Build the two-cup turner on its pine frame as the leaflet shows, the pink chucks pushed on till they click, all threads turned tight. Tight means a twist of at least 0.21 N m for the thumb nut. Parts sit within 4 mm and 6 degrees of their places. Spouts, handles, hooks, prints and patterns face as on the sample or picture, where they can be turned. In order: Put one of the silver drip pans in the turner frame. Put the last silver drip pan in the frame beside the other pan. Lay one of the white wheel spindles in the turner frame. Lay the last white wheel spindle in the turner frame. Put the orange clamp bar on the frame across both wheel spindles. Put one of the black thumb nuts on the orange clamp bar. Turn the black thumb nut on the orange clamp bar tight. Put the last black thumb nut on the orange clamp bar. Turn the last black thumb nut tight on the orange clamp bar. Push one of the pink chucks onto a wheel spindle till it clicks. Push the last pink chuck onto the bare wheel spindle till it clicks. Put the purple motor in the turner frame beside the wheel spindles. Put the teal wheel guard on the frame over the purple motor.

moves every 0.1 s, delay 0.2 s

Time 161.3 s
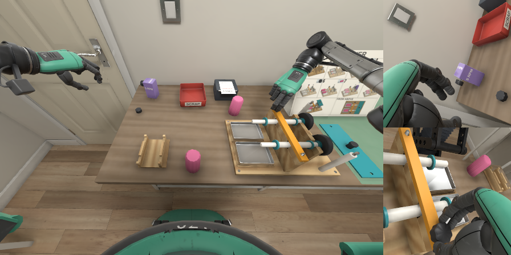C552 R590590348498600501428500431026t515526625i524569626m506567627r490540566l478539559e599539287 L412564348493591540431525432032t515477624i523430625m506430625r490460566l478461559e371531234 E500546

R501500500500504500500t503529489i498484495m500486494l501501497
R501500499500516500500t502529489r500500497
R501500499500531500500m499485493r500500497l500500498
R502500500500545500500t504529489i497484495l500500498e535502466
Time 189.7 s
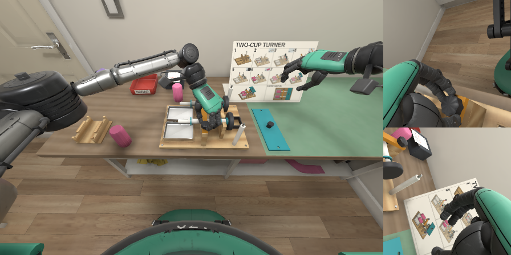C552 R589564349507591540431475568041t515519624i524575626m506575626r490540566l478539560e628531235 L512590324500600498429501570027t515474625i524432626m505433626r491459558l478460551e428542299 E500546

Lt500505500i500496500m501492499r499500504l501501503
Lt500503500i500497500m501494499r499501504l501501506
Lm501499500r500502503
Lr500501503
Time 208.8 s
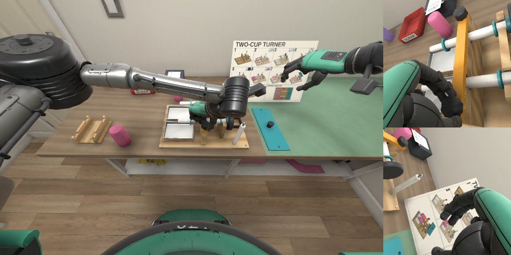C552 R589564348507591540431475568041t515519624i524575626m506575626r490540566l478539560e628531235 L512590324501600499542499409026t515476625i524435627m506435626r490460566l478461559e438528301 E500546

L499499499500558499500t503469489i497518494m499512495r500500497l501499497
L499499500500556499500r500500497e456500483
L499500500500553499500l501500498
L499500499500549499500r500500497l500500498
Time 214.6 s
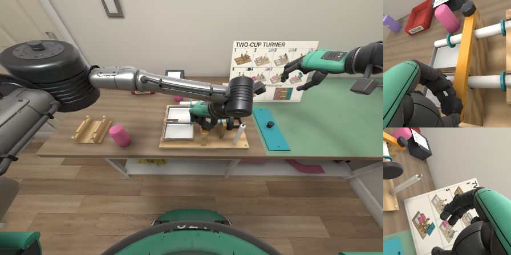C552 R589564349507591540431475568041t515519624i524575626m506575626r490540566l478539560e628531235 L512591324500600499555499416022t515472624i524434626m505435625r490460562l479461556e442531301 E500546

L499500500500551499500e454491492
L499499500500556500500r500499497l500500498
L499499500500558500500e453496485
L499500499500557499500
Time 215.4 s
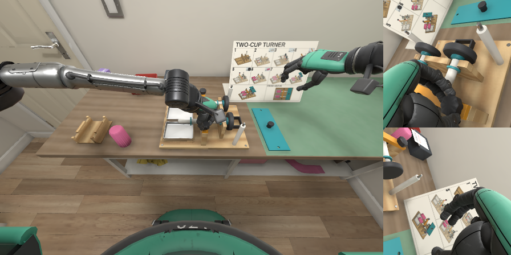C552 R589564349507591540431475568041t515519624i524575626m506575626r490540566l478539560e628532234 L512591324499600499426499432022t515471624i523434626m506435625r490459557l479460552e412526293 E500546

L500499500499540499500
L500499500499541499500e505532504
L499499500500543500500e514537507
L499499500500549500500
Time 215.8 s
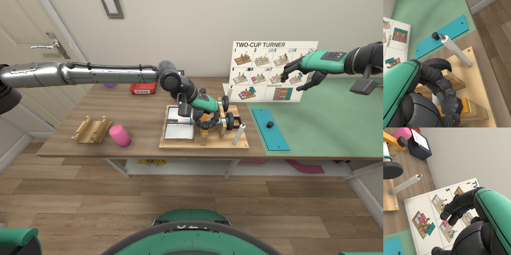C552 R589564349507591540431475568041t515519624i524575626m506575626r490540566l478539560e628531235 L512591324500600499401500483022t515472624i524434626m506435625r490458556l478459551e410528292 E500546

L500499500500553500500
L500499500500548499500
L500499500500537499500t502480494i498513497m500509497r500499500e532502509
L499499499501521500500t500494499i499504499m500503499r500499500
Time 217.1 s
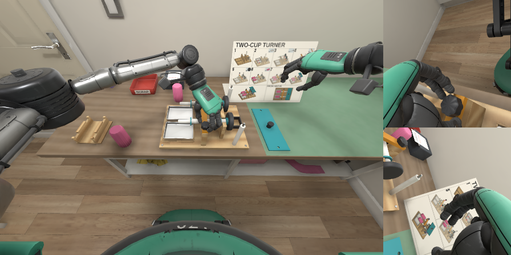C552 R589564349507591540431475568041t515519624i524575626m506575626r490540566l478539560e628531235 L512591324500600499429501570037t514479624i524426625m506427625r490459559l478460553e428541299 E500546

Ll501500503
Lr500500502l500500502
Lr500500502l500500502
Lr500500502l500500502
L500500499500497500500
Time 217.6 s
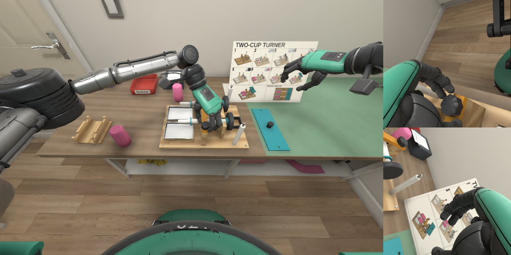C552 R589564349507591540431475568041t515519624i524575626m506575626r490540566l478539560e628531235 L512591324500600499429501570038t514480624i524427626m506427626r490460564l479461558e428541299 E500546

L500500499500485500500
L499500500500471500500
L499500500500457500500e464492489
L499499499500449500500
L500498499500449499500
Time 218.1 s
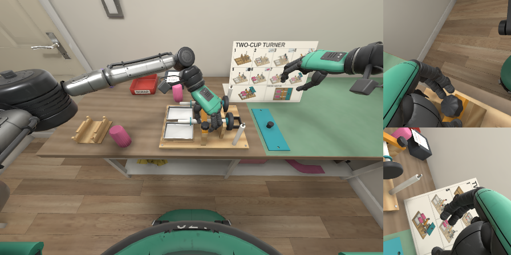C552 R589564349507591540431475568041t515519624i524575626m506575626r490540566l478539560e628531235 L512591324500600499416500554038t514480624i524427626m506427626r490460566l479461559e422541297 E500546

L501499499500453499500
L501500499500455499500
L500500499499456500500
L500499499499456500500
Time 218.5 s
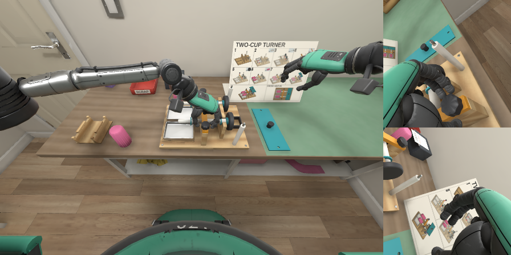C552 R589564349507591540431475568041t515519624i524575626m506575626r490540566l478539560e628531235 L512591324500600499401500488038t514480624i524427626m506427626r490460566l479461559e410534293 E500546

L500499500500454500500
L501499500501450500500
L501499500500446500500
L501500500500443500500e540503516
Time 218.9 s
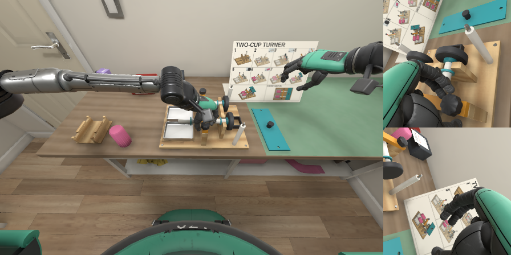C552 R589564349507591540431475568041t515519624i524575626m506575626r490540566l478539560e628531235 L512591323500600499427499432038t514480624i524427626m506427626r490460566l479461559e410530293 E500546

L501500501500442501500
L501500500500442501500i500502499m500501499e554506514
L501500499499447501500t501495500i500507499m500506499
L501500499499456501500i500506500m500505500e542500506
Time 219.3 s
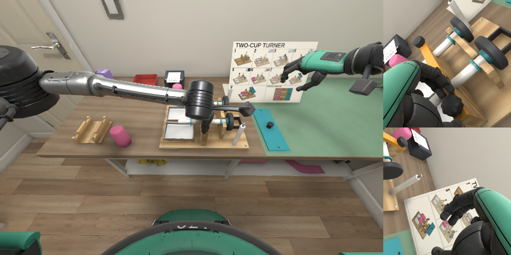C552 R589564349507591541431475568041t515519624i524575626m506575626r490540566l478539560e628532235 L512591324502600499495499400038t514480624i524427626m506427626r490460566l479461559e425532299 E500546

L500500499499471501500m500504500e529493502
L499500500500487501500t500496500i500504500m500504500
L499499499t500496500i499500500m501500500
Lt500496500
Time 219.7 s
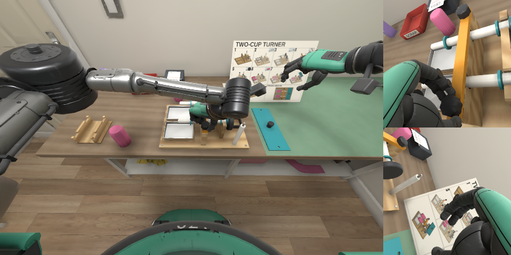C552 R589564349507591540431475568041t515519624i524575626m506575626r490540566l478539560e628531234 L512591323501600500554499416029t515476624i524432626m506431625r490460566l479461559e441532301 E500546

Lt500499500i499502500m500501500
Lt500489497i499510497m499508497r500500499l500500499
Lt502479493i498515496m499513495r500500497l501500497
L500500500500508500500t502472490i498517495m499515494
L500499499500521500500i498516495r500500497
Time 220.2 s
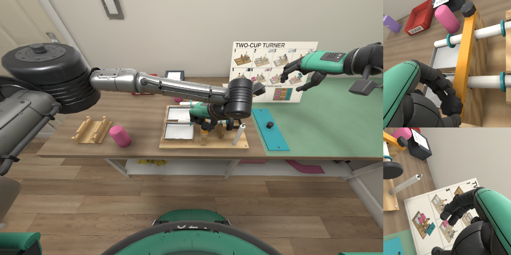C552 R589564349507591540431475568041t515519624i524575626m506575626r490540566l478539560e628532235 L512591324501600500556499417026t515473624i524433626m506432625r490460566l479461559e441532301 E500546

L499499499500537500500t502477492i498514496m500512496r500500497l501499497e469490497
L499500500501549500500t501482494i498512497m500510497
L499499500501556500500t501479493i498513496m500511496r500500497e451491489
L499499499501558500500t501475491i498514495m500512495r500500497l500500498
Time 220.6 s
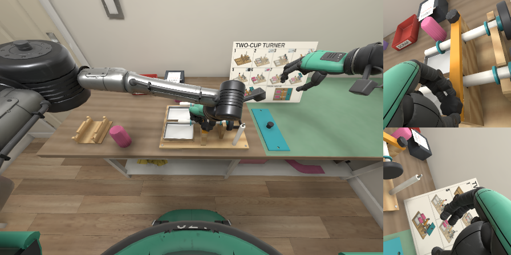C552 R589564349507591540431475568041t515519624i524575626m506575626r490540566l478539560e628531235 L512591324501600499531499405022t516472624i524435625m505434625r490460562l479461556e435530301 E500546

L499500499501558500500t502472490i498516495m500513495l500500498e454496483
L499500499500558500500r500499497l500500498
L499500499500554500500l500499498e477491488
L499500500500547499500t501474490m500514494
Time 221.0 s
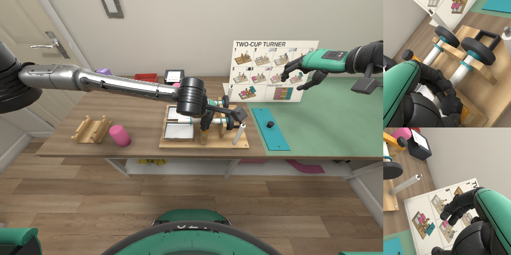C552 R589563349507591540431475568041t515519624i524575626m506575626r490540566l478539560e628531234 L512591323500600500454500411022t516472624i524435625m506434625r490460559l479460553e416527295 E500546

L499500500500542499500
L499500500500540499500r499499499l500499499
L499499500500541499500
L499499500500542500500e511535506
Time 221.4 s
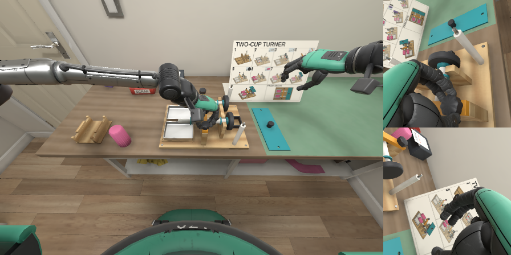C552 R589563349507591540431475568041t515519624i524575626m506575626r490540566l478539560e628531234 L512591324500600500408500461022t515471624i525435626m506434625r490459557l479459551e409525292 E500546

L499500501500548500500
L499500501500553500500
L500499500500549500500
L500499500500540500500t501479493i497513496m500512496r500499500
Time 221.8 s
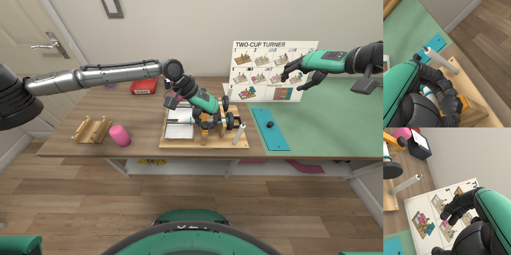C552 R589564349507591540431475568041t515519624i524575626m506575626r490540566l478539560e628531234 L512591324501600501402501520022t515471624i525434626m506433625r490458556l478458551e414537294 E500546

L499499500500524500500t500492498i499505499m500505499
L499499500t501500500i500499500m500499500r500501500
Lt500501500i500499500m500499500r500501500
L499500500500500500500t500501500i500498500m500498500
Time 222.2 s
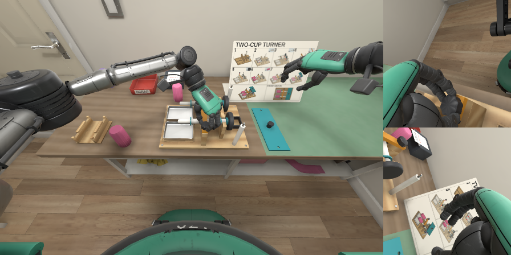C552 R589564349507591540431475568041t515519624i524575626m506575626r490540566l478539560e628531234 L512591324502600500428501569023t515472624i524434626m506433626r490458556l478458551e426541298 E500546

Lt500502500i500498500m500498500
Lt500505499i500494499m500495499r500500501l500500501
L500499500t500506500m500494499r500501502l501503503
Lm500496499r500501506l500501504
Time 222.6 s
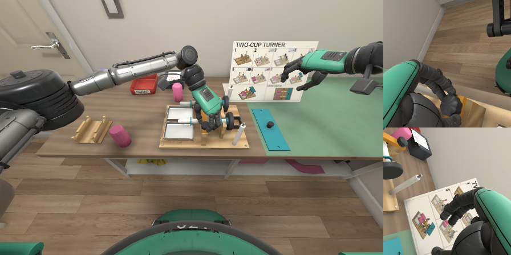C552 R589564349507591540431475568041t515519624i524575626m506575626r490540566l478539560e628531235 L512591324502600500429501570028t515474624i525431626m506430626r490459556l478458550e427541299 E500546

Li499499500m500499500r500501505l501502506
Lm500501500
Lr500500502l501501504
Lr500500502l500500502
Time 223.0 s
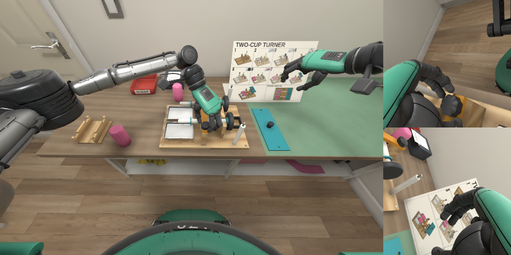C552 R589564349507591540431475568041t515519624i524575626m506575626r490540566l478539560e628531235 L512591324502600500429501570038t515479624i524426625m506426625r490460562l479461556e427541299 E500546

Lr500500502l500500502
Lr500500502
L500500500500499500500r500500502
L500500500500489500500r500500502e490496498
L500500500500477500500
L499500499500464500500
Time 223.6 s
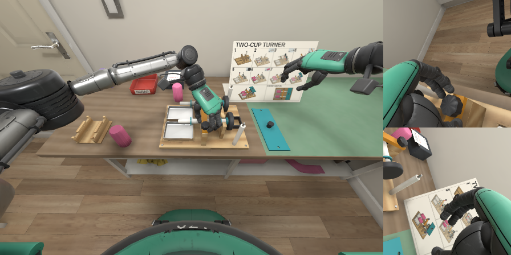C552 R589564349507591540431475568041t515519624i524575626m506575626r490540566l478539560e628531235 L512591324502600500429501570038t515480624i524427625m506426625r490460565l479461559e427541299 E500546

L499500499499455500500
L499499499499452500500e467484487
L500499499499453500500
L500499499500455499500
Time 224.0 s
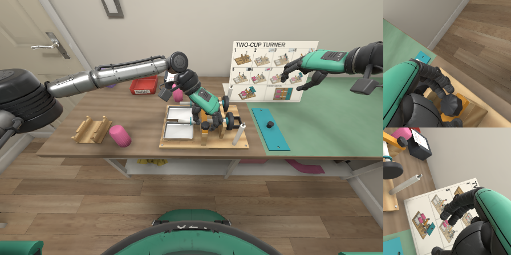C552 R589564349507591540431475568041t515519624i524575626m506575626r490540566l478539560e628531235 L512591324501600500405501531038t515480624i524427625m506426625r490460566l479461559e416539295 E500546

L501500499500456499500
L501499499499456499500e496490498
L501499499499455500500
L500499500499453500500
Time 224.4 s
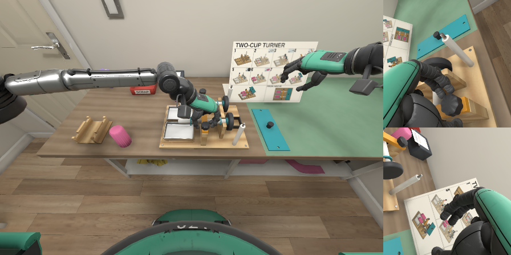C552 R589564349507591540431475568041t515519624i524575626m506575626r490540566l478539560e628532235 L512591324501600500405501468038t515480624i524427625m506426625r490460566l479461559e408531292 E500546

L501499501500451500500
L501500501500450500500
L501500500499449500500e537502515
L500500500499448500500
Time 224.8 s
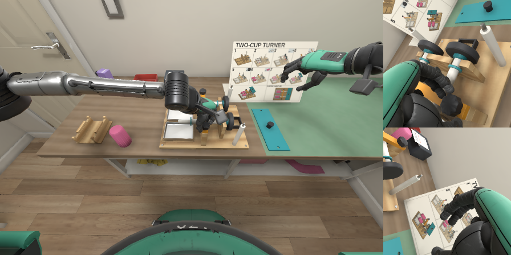C552 R589564349507591540431475568041t515519624i524575626m506575626r490540566l478539560e628531235 L512591324501600499444500417038t515480624i524427625m506426625r490460566l479461559e413531294 E500546

L500499500499448501500
L500500500499450501500t500497500i500503500m500503500e547507510
L501500500499458501500t500496500i500505500m500504500
L500500500499467501500t500496500m500504500e532494503
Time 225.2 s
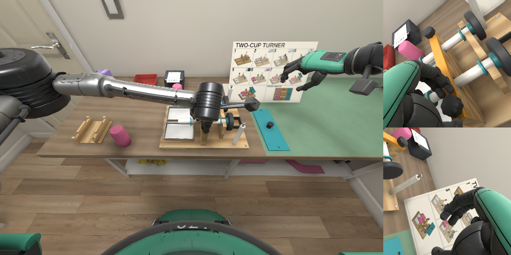C552 R589564349507591540431475568041t515519624i524575626m506575626r490540566l478539560e628532235 L512591324503600499512499401038t515480624i524427625m506426625r490460566l479461559e428533300 E500546

L500500499499481501500t500496500i500505500m500504500
Lt500497500i500505500m500504500
Lt500497500i500505500m500504500
Lt500497500i500499500m500504500
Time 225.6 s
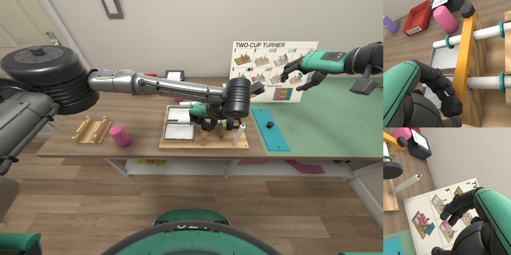C552 R589564349507591541431475568041t515519624i524575626m506575626r490540566l478539560e628531235 L512591324502600500556499417029t515476624i524432625m506431625r490460566l479461559e441532301 E500546

Lt500495499i499503499m500502499
Lt501484495i499509497m500506497r500500497l500500498
Lt502475492i498514496m500510496l501500497
Lt501481494i499511497m500509497r500500497
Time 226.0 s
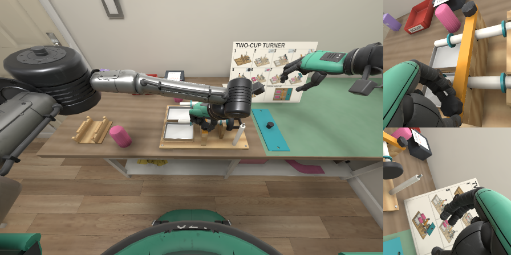C552 R589564349507591540431475568041t515519624i524575626m506575626r490540566l478539560e628532235 L512591324502600500557499418026t516474624i524433625m506434625r490460566l479461559e441533301 E500546

Li498511497m500509497r500500497l501499497
L499500500r500500497
Ll500500498
Lt501481494r500500497l500500498
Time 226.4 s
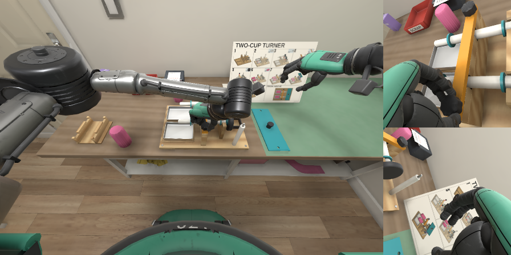C552 R589564349507591540431475568041t515519624i524575626m506575626r490540566l478539560e628532235 L512592324502600500557499418023t516472624i524435625m506434625r490460562l479460556e441533301 E500546

hold
Lr500499497l500499498
L499500499500508500500
L499500499500519500500t501480494m500509497l500499498
L498500499500532500500t501477492i498513496m499511496r500499499e472490497
L498500500501543500500t501474491i498514496m499512496l500499499
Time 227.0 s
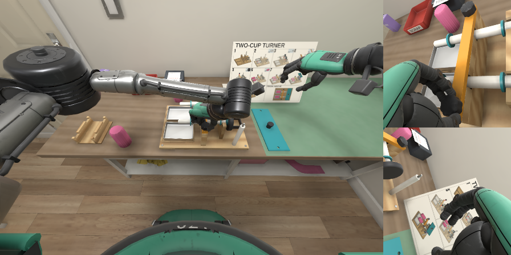C552 R589564349507591540431475568041t515519624i524575626m506575626r490540566l478539560e628532235 L512592324502600500554499416023t516472624i524435625m506434625r490459558l479460552e440533301 E500546

L498500499501549500500t501473490i498515495m499512495
L498499499501551500500r499499499e454494488
L498500499501552500500m500512495
L498500500501552500500e462496485
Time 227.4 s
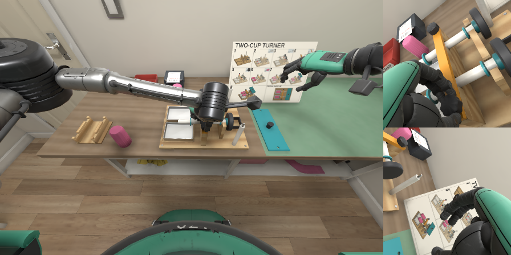C552 R589564349507591540431475568041t515519624i524575626m506575626r490540566l478539560e628532235 L512592324502600499502499400022t517472624i524435625m505435625r490459557l478459551e427529299 E500546

L498499500501550500500
L498500500501547499500e480494489
L499500500501545499500
L499499500501542499500
